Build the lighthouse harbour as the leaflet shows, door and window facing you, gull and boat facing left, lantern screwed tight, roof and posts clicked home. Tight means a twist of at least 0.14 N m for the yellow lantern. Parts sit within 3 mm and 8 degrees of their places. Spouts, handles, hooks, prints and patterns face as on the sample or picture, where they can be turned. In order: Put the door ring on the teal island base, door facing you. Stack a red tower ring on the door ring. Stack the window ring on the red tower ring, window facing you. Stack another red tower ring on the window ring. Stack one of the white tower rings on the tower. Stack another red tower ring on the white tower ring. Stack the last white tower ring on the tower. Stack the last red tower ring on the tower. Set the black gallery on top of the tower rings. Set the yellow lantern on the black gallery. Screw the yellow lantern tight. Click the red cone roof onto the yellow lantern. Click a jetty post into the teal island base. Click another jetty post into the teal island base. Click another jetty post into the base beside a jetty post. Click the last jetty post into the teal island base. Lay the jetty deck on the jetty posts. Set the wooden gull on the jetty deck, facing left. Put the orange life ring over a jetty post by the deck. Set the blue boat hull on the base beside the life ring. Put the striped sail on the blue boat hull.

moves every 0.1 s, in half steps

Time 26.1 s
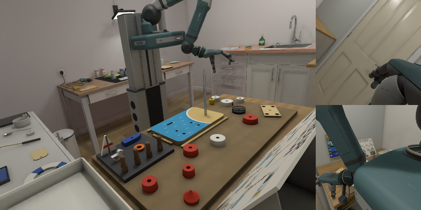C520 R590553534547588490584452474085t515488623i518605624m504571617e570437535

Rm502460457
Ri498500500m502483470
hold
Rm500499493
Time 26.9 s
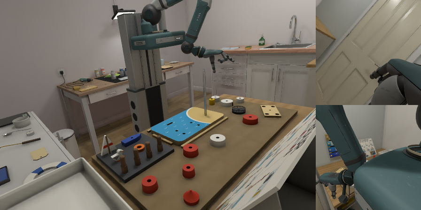C520 R590553533547588490584452473072t515488623i516605624m506544575e570437535

B500500483
B500500476
B500500471
R499500497 B500500466
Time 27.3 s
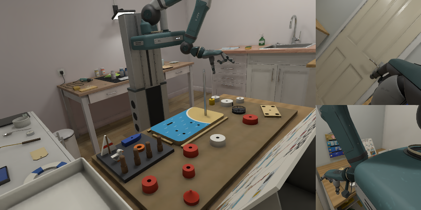C520 R587553525546588486581452467072t515488623i516605624m506544575e568437529

B500500461
B500500455
B500500451
B500500446
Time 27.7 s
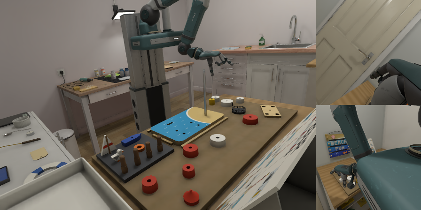C520 R580553511543588480576452456072t515488623i516605624m506544575e562437518

B500500441
B500500437
B500500434
B500500431
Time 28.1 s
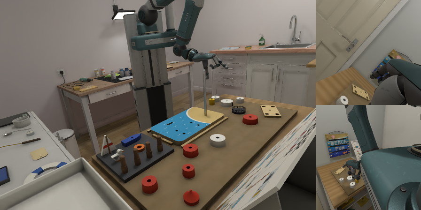C520 R568553494539588472566452442072t515488623i516605624m506544575e551437505

B500500428
B500500424
R498500499 B500500421
B500500419
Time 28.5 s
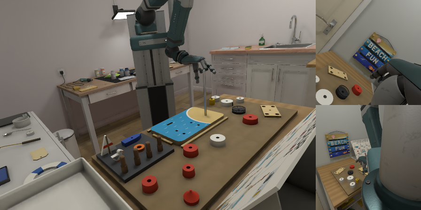C520 R551553479532588465553452430072t515488623i516605624m506544575e536437491

B500500418
R498500499500500500500 B500500416
B500500415
B500500414
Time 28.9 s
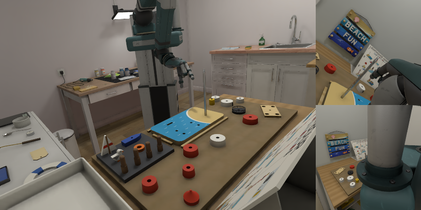C520 R527553465522588458533452419072t515488623i516605624m506544575e515437481

B500500414
B500500414
B500500415
B500500416
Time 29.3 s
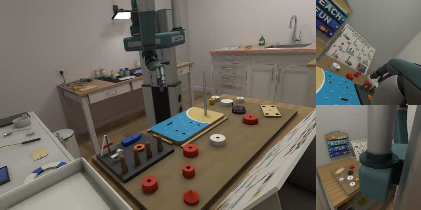C520 R495553457509588453508452412072t515488623i516605624m506544575e492437476

B500500417
B500500418
B500500421
B500500424
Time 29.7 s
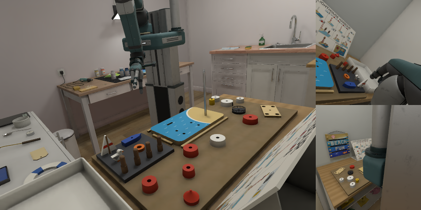C520 R469553458497588452487452413072t515488623i516605624m506544575e469437478

B500500426
B500500428
R500498500 B500500432
B500500436
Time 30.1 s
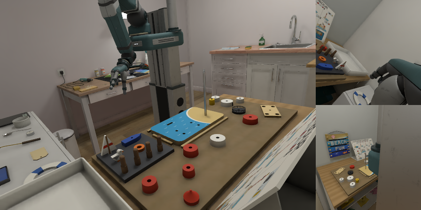C520 R446553464487588454469452418072t515488623i516605624m506544575e450437483

R502500501 B500500441
B500500445
B500500449
B500500454
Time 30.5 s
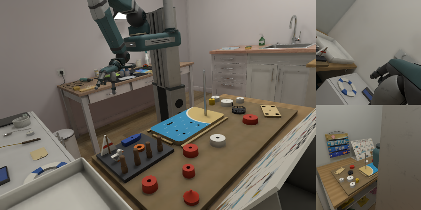C520 R430553472480588457456452424072t515488623i516605624m506544575e437437490

B500500459
B500500464
B500500469
B500500475
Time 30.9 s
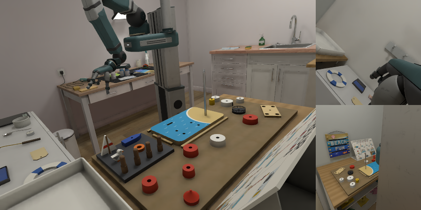C520 R421553478476588459449452429072t515488623i516605624m506544575e428437496

B500500481
B500500486
R501500498 B500500492
hold
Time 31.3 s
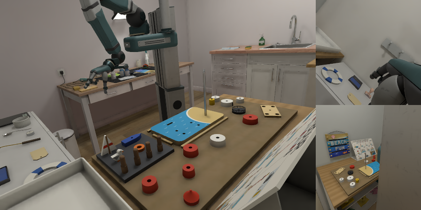C520 R417553480474588460446452431072t515488623i516605624m506544575e425437499

B503500507
B506500517
R500500500 B510500529
R500500500500500500500 B514500539
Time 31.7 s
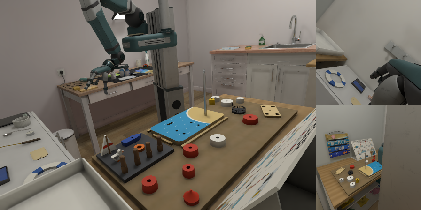C520 R419553476477588458450452428072t515488623i516605624m506544575e426437496

B517501549
R501500498 B520501557
B522501563
B525502569
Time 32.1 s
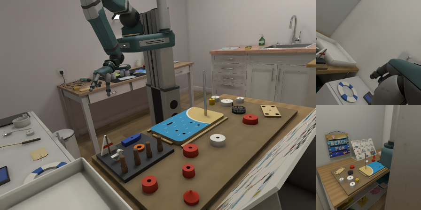C520 R429553462485588455464452420072t515488623i516605624m506544575e431437484

R500500500500500500500 B526502575
B528502577
B528502577
B529502579
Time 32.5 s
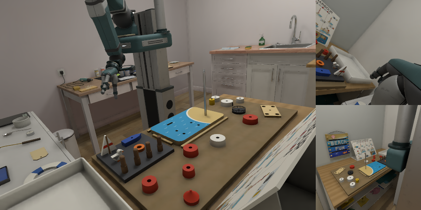C520 R442553448494588452481452414072t515488623i516605624m506544575e441437468

B528502578
B527502576
B525502571
B523502565
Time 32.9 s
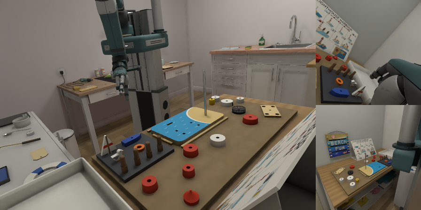C520 R459553436505588453501452412072t515488623i516605624m506544575e454437456

B521502558
B519501551
B515501542
B512501533
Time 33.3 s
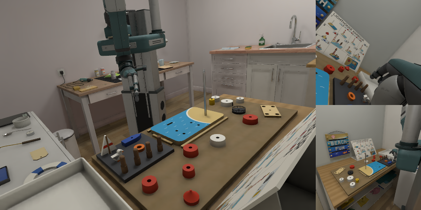C520 R473553431513588454515452413072t515488623i516605624m506544575e465437449

R499500502 B508501523
B504501512
R498500499
hold
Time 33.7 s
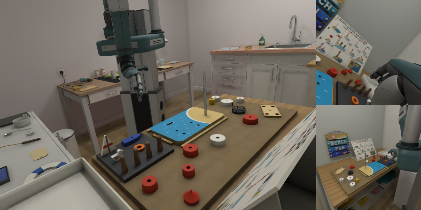C520 R477553430515588455519452414072t515488623i516605624m506544575e467437448

hold
hold
R514486489499498497500t500505501i500495501 B500500500
R529470476496496494500t500512501i500489501
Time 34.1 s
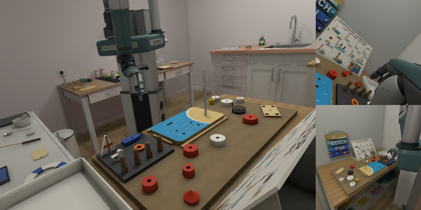C520 R478552429516588454519452414070t515489623i516604624m506544575e468436449

R546454466493494490500t500514501i500486501
R560440460492492488500t500508501i500493501
R567432460493492486500t500512501i500488501m500500498
R569430466493490486500t500504500i500496500m500500499
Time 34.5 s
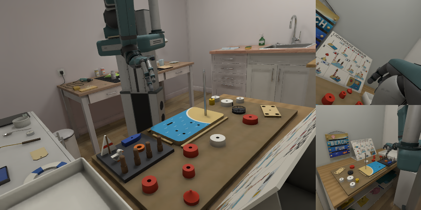C520 R490540420525584451519446418048t515503625i516590626m506544574e472424457

R571428471493490486500t500512500i500488500m500500499
R573426476494490484500t500499499i500502499m500500501
R574426483496490485500
R576426489498488486500
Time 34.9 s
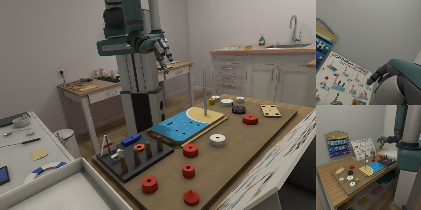C520 R508522414539578451519441422043t515507624i516587625m506544574e474412468

R578428498500488485500
R579430506502488486500
R582434514504486486500
R583440521506486487500
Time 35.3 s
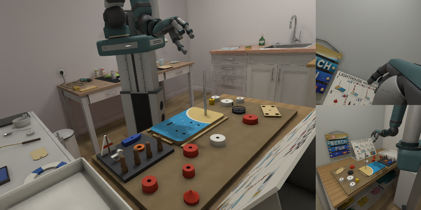C520 R525507416552574457520440422045t515506624i516588625m506544574e475403480

R584448532510486487500
R586456542514484489500
R588472552519484493500
R584488561522484495500
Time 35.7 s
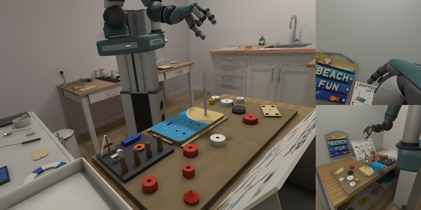C520 R544499426561574472525448418045t515506624i516588625m506544574e476398491

R579506567525484498500
R572520573527484504500
R564534576528486506500
R555546581529488509500
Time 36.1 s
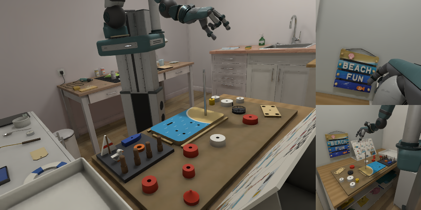C520 R559505442560580494535467413045t515506624i516588625m506544574e480397496

R546554581529488513500
R538558579528490515500
R531560580526490516500
R523560579523492517500
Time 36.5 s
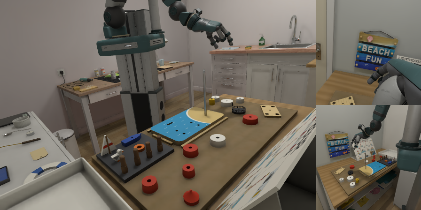C520 R565516457552585512543486411045t515506624i516588625m506544574e488400498

R516550565519494516500
R511536547515496511500
R505518527
hold
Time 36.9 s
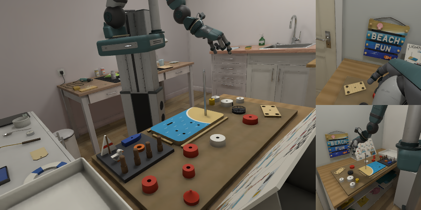C520 R568525468544587523547500412045t515506624i516588625m506544574e492403499

hold
hold
R500502500
R500510500e500510500
R500520500e497522501
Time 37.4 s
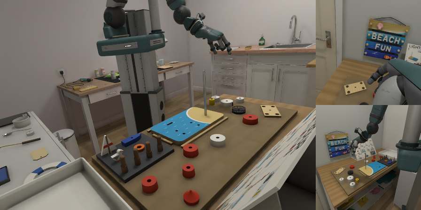C520 R568526468544587523547500412045t515506624i516588625m506544574e493404499

R497532501e497532501
R497540501e500540500
R500548500e505546498
R500550500e506548496
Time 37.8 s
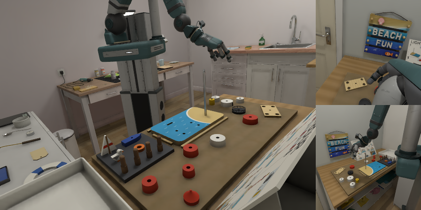C520 R568533468544587523547500412045t515506624i516588625m506544574e493412499

R500548500e505546498
R500544500e503544499
R500542500e500542500
R500542500e500542500
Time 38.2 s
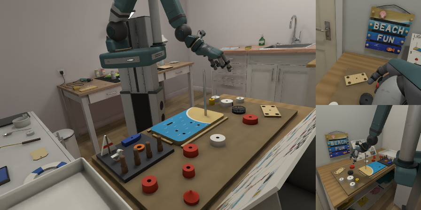C520 R568545468544586523547500412045t515506624i516588625m506544574e494422499

R500538500e497540501
R500538500e497540501
R497542501e500542500
R498544499e500542500
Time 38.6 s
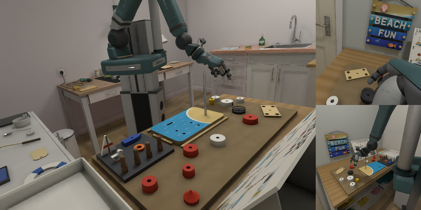C520 R568554468544586523547500412045t515506624i516588625m506544574e494431499

R500542500e500542500
R500540500e499540502
R500540500e500540500
R500540500e500540500
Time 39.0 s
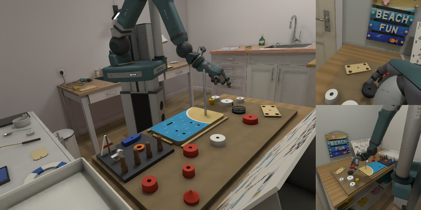C520 R568562468544587523547500412045t515506624i516588625m506544574e494440499

R500540500e499540502
R500542500e500542500
R497540501e497540501
R500532500e492536503
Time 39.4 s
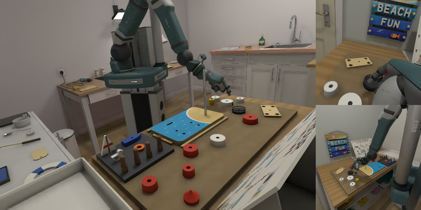C520 R568572468544587523547500412045t515506624i516588625m506544574e494449499

R500522500e491526505
Re495512502
hold
hold
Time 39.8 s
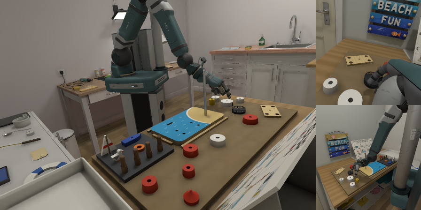C520 R568574468544586523547500412045t515506624i516588625m506544574e492453499

hold
R500502500
hold
R509512504500498500500
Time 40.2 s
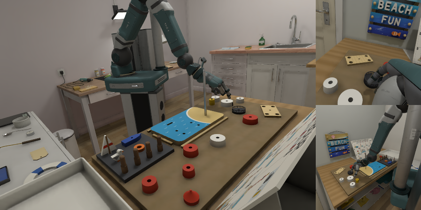C520 R568575468544586523547500412045t515506624i516588625m506544574e493453499

R522526510500496500500
R527538513502496501500
R527540513502496501500
R518536508500496500500
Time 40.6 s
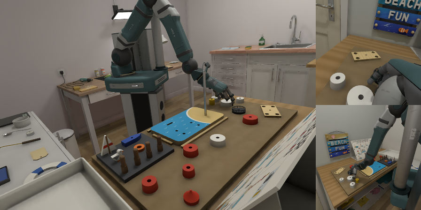C520 R573582471543587525549501413045t515506624i516588625m506544574e499458498

R509532504
R502522501
hold
hold
Rt500503500i500496500
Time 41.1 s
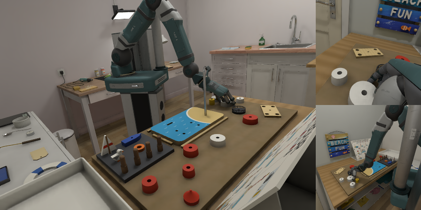C520 R574586471543587525550500414045t515506624i516588625m506544574e503462497

R500500500t500506500i500494500
Ri500494500
Rt500505500i500494500
Rt500504500i500495500
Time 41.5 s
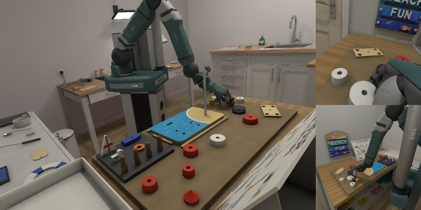C520 R574586471543587525550500414036t515511624i516581625m506544574e503462497

Rt499500500i500499500
Rt500505500i500495500m500500499
Rt500510499i500490499m500500497
Rt501513499i501487499
R498482499m500500497
R495458496t501514499i501486499m500500497
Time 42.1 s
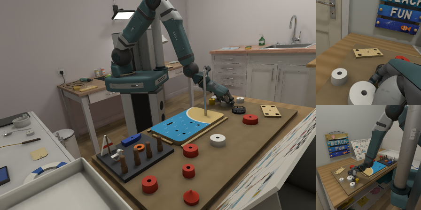C520 R574585471543587525550500414035t515512624i515579625m506544571e502461497

R483436485500504500500m500500497
R470422471500508500500m500500497
R460416462500510500500
R459414461500512500500m500500497
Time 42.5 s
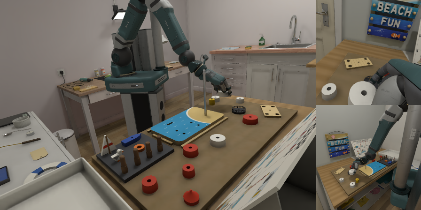C520 R568569465544587523546500411034t515512624i515579626m506544567e489450500

R457412460500512500500
R458412458500512500500m500500497
R458414458500512500500
R458414458499512502500
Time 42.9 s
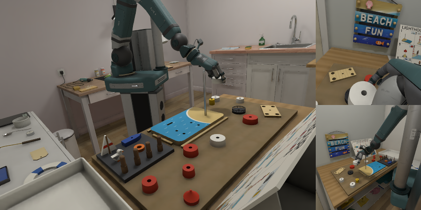C520 R559550457547586518537500407034t515512624i515579626m506544564e472441506

R458412458501512503500m500501498
R458412457500514500500
R450428451500516500500
R441448442500518500500
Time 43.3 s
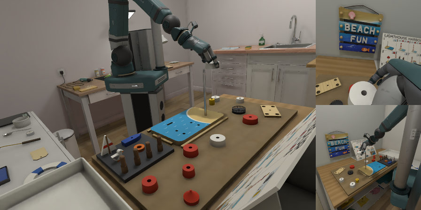C520 R551534449548586514529500404035t515512624i515579626m506545562e459437514

R444474441500518500500
R453498450500514500500
R471506467499510502500
R487504485
